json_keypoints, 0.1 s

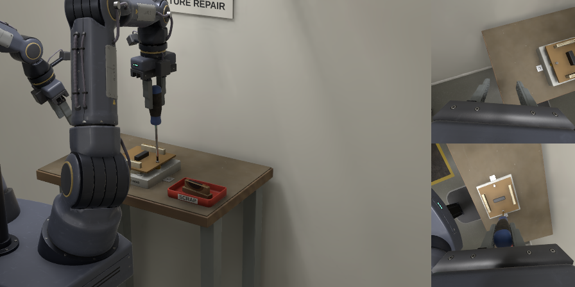R 475 -47 206, 0 0 -100, 97 -23 0, 29. L 461 245 119, 39 -16 -91, -37 -93 0, 58. Base. Camera -914 -1062 769, 80 48 -37, 52 -86 0
{"right": {"points": [474.6, -47.3, 326.4, 450.7, -41.2, 206.4, 498.5, -52.5, 206.4]}, "left": {"points": [414.3, 264.1, 228.0, 446.9, 208.7, 119.3, 475.9, 281.4, 119.2]}, "base": [0.0, 0.0, 0.000]}

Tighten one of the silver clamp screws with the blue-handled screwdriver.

{"right": {"points": [474.5, -47.8, 322.8, 465.0, -44.5, 202.8, 484.3, -49.7, 202.8]}, "left": {"points": [414.5, 264.0, 228.0, 447.0, 208.6, 119.3, 476.1, 281.4, 119.2]}, "base": [-0.1, 0.0, 0.000]}
